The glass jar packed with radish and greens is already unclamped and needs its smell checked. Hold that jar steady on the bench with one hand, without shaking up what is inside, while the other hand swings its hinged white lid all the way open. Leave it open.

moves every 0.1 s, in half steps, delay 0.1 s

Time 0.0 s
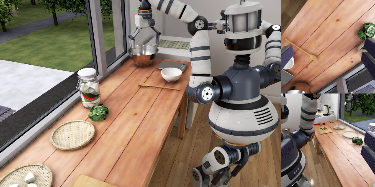C531 R600586564434507425426504567120e689591563 L503589510500600500408500461120e560562492

hold
L488508500500498504500
L471520499501494509500
L451534497500490516500
L431550498501486525500
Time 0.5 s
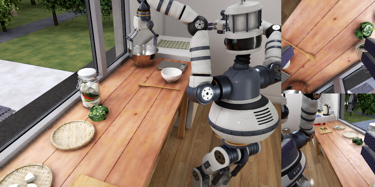C531 R600586564434507425426504567120e689591563 L499591510496600500409496458120e560562493

L415562498504482533500
L404572500506480536500
L402578501511478538500e503520536
L403584503515476540500
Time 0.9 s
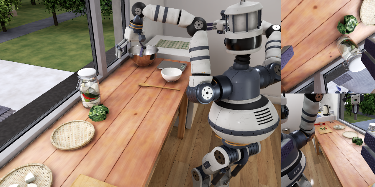C531 R600586564434507426426504567120e689591563 L481605510475597502418480447120e560564497

L410588510520474541500
L417594518525472541500
L429598526533466543500
L445604536542458542500e502522529
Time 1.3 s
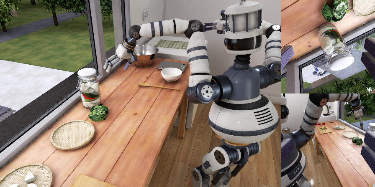C531 R600586564434507426426504567120e689591563 L464622512452588508434471431120e559569504

L468600547551450537500
L489594558558442526500
L503582563563440511500e435472446
L512570570569442498500e395466416
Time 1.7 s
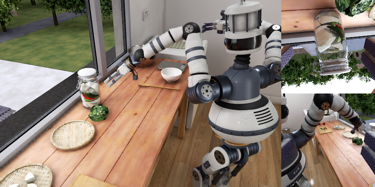C531 R600586564434507425426504567120e689591563 L456645524428568514474492404120e556572508

L512550577575450489500e382482413
L505536581583458490500
L500524573585466493500
L499514559587470494500
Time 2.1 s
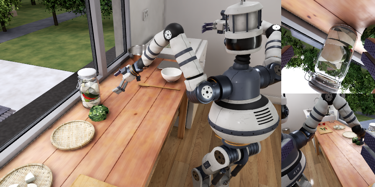C531 R600586564434507426426504567120e689591563 L458655537426564520507537407120e535569494

L502502546592472493500
L506492534592474493500
L509488523590474494500
L510490513589474493500
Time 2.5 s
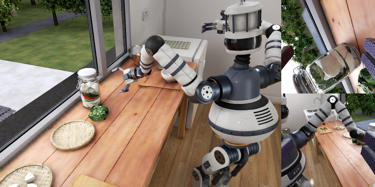C531 R600586564434507426426504567120e689591563 L458656547421547541529586457120e513579480

L508496502590472490500
L505498492587468489500
L500504484586466488500
L493508476583464487500
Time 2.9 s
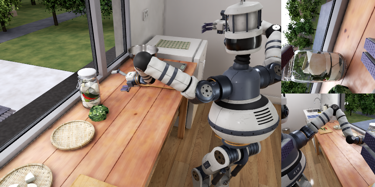C531 R600586564434507426426504567120e689591563 L460656547414526545539590522120e500594472

L483514468582462485500
L470518462581460483500
L458524458578460483500
L451528457571460483500
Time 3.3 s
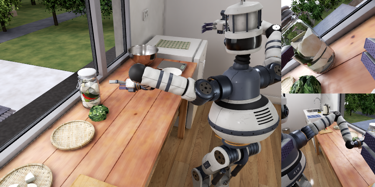C531 R600586564434507426426504567120e689591563 L455659540406515531533554577120e494608472

L452532459563466485500
L455532464553472487500
L464526471542478488500
L472520477532484490500
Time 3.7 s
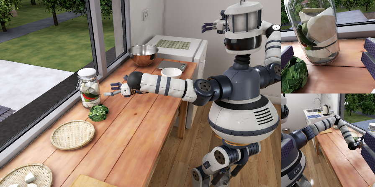C531 R600586564434507426426504567120e689591563 L445665532402516514516512598120e492616470

L484514486519490496500
hold
hold
hold
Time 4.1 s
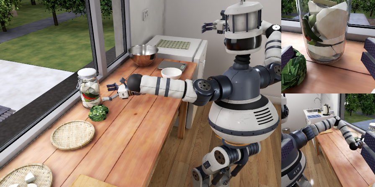C531 R600587564434507425426504567120e689591563 L442668530402517510510500600120e492619469

L497500499
L485504498
L469508495499498498500
L452512494
L441514499
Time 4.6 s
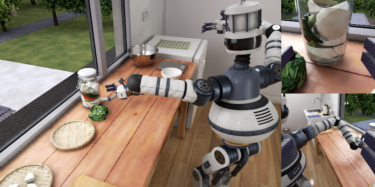C531 R600587564434507425426504567120e689591563 L439668529402517509509500600120e492619469

L437514501
L441512503
L448510503
L457508503
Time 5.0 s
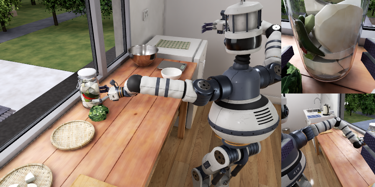C531 R600587564434507426426504567120e689591563 L426671529402518508508501600120e492621471

L469506503
L479504504
L489502502502500499500
hold
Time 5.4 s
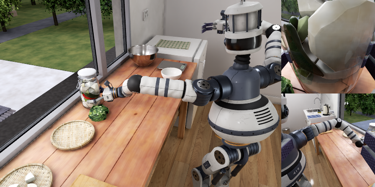C531 R600586564434507426426504567120e689591563 L419673530402518508509501600120e492622473

L500500500
L500500500500500500460
L500500500500500500460
L500500500500500500460
hold
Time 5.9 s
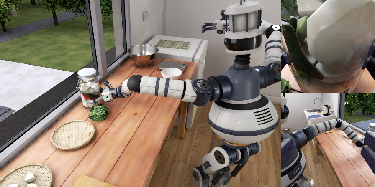C531 R600587564434507425426504567120e689591563 L419673530402518508508500600120e492622473

L501500502500502500460
L501500502500502500490
L501500502500500500490
L501500502500500500490
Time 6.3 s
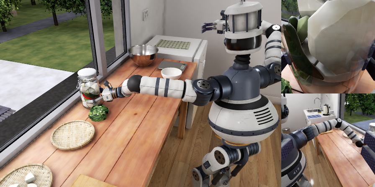C531 R600586564434507425426504567120e689591563 L419673530402518508508500600117e492622473

hold
hold
hold
hold
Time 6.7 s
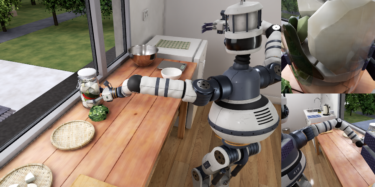C531 R600586564434507425426504567120e689591563 L419673530402518508508500600117e492622473

hold
R491504501501500502460 L506498506500504500500
R481510500505502504460 L512494509500510500500
R470516497507502508460 L522494517500516500500
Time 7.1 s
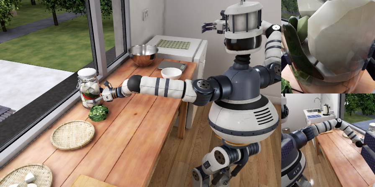C531 R599587564434507425425504567120e688591563 L419673530402518509509500600117e492622473

R465518496511502510500 L530494519500518500500
R455524495513504513460 L536494520500522500500
R446528493517504516460 L542494523500526500500
R442530493517504516460 L552494527500532500500
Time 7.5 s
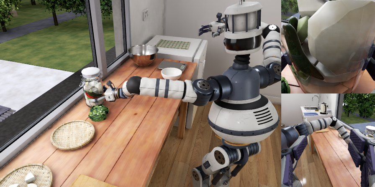C531 R591591563432508427427494568080e684591565 L424673533404518522522500598117e491622468

R442530493517504516460 L559494528500536500500
R442532493518504517460 L565494526500538500500
R442532493519506516467 L566494523500538500500
R441532496519506516500 L567494522500538500500
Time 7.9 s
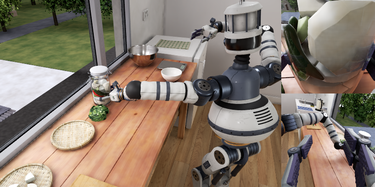C531 R578597561430509429429476567048e677593568 L436673539413518545546500589117e491623458

R442530493520506518500 L570494519500538500500
R442530493520506518500 L572494515500538500500
R444530492522506517500 L573494512500538500500
R442532493523504519500 L574494511500538500500
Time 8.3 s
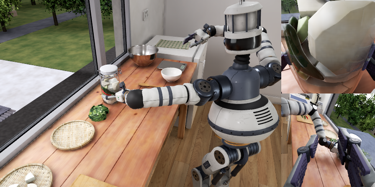C531 R566603560427510433436458564038e669595570 L450673542428518567569500573117e492627445

R442532493526504519500 L578494509500538500500
R442532493526506519500 L580494505500538500500
R444532492526506519500 L583494501500540500500
R444532492529506520500 L581494498502540499500
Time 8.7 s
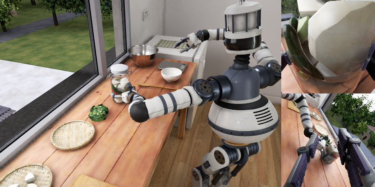C531 R555609559424512436442442557038e660598572 L464673544447518583584500554117e497635433

R442532493531506521500 L582494497502538499500
R444530492532506522500 L585494493500536500500
R444532489534506521500 L587494489500538500500
R447532490535506523500 L589494486500540500500
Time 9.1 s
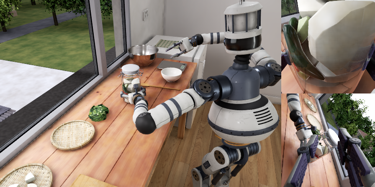C531 R541616557420514442455421542038e652603572 L483673543475518595597500525117e503642424

R451530492537504522500 L587494485502538499500
R454528493537504522500 L590494483501538497500
R460526492536506520500 L589494481499536498500
R467524492535506519500 L582494481500532500500
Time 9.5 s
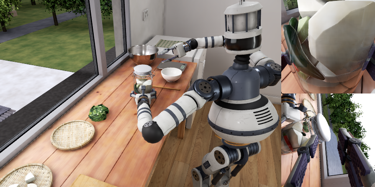C531 R530623555417515447470407521038e644608572 L502673540503518598600500497117e509648417

R473520493534504517500 L571494483501528497500
R475516494530502515500 L558494484501524497500
R480514494523502512500 L547494485499518498500
R485512495513502506500 L536494490499514498500
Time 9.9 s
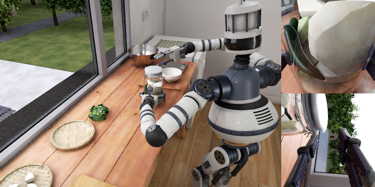C531 R523627554413517453482402498038e640611571 L516673536523518596597501476117e512650415

R490512495 L528494492502510499500e508510498
R493508497 L514498496502506499500
L505500497
hold
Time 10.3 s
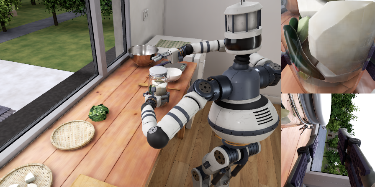C531 R520629553413517455484402492038e637613571 L522673534530518594595501469117e513651414

R502500499
hold
hold
hold
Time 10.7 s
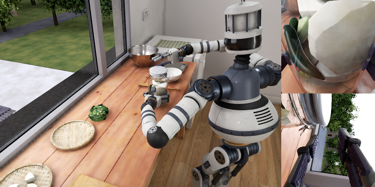C531 R520630553413517455484402493038e637613571 L522673534531518593595500469117e513651414

hold
hold
R502496499
hold
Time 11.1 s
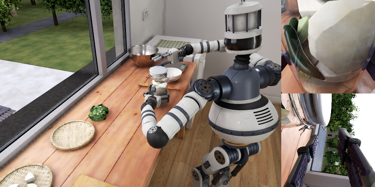C531 R520630553413517455484402493038e637613571 L522673534531518593595500469117e513651414

hold
hold
R490500487501502502500
R477502474
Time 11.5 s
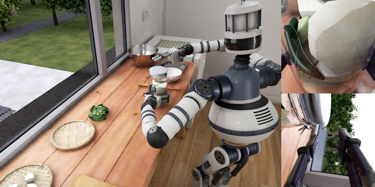C531 R521629553413517455484402493038e638613571 L522673534531518593595500469117e513651414

R469504468503502501500
R466504471
R470504478
R477502486
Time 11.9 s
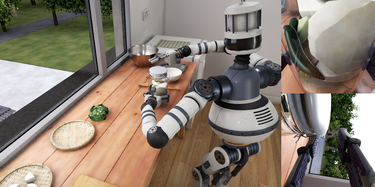C531 R515630547412518456485402491038e632613569 L522673534531518593595500469117e513651414

R490490492503502505500
R500478493511500510500
R508466490520498518500
R511460484530498526500
